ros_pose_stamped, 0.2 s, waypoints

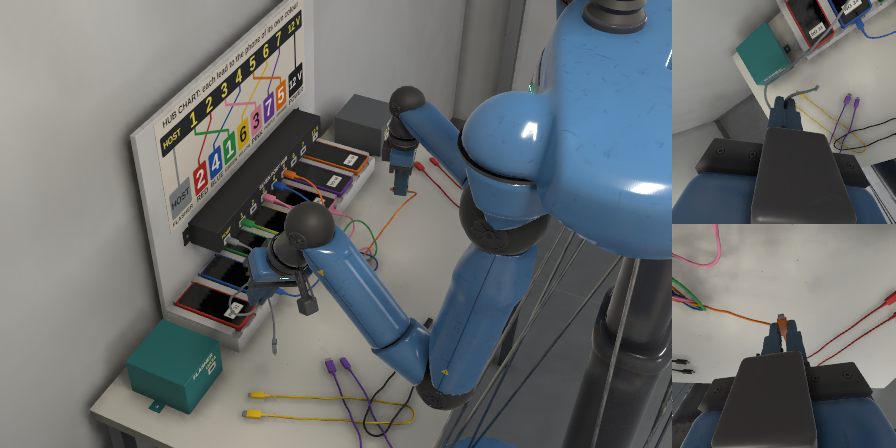R 437 -374 880, 0 0 -100, 26 -97 0, 11. L 468 203 1055, 47 -1 -88, -63 -71 -32, 3. Base. Camera -88 1055 2106, 32 -68 -66, -90 -44 1
right_pose: {position: {x: 0.4374, y: -0.3737, z: 0.8802}, orientation: {x: -0.992, y: -0.129, z: 0.000, w: 0.000}}
right_gripper: {position: 0.0113}
left_pose: {position: {x: 0.4675, y: 0.2030, z: 1.0547}, orientation: {x: -0.897, y: 0.371, z: -0.225, w: 0.085}}
left_gripper: {position: 0.0034}
base: {forward: 0.0000, left: 0.0000, turn_left: 0.000}

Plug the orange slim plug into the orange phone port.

right_pose: {position: {x: 0.4636, y: -0.4133, z: 0.8679}, orientation: {x: -0.997, y: -0.077, z: 0.000, w: 0.000}}
right_gripper: {position: 0.0000}
left_pose: {position: {x: 0.4678, y: 0.2029, z: 1.0546}, orientation: {x: -0.897, y: 0.371, z: -0.225, w: 0.085}}
left_gripper: {position: 0.0050}
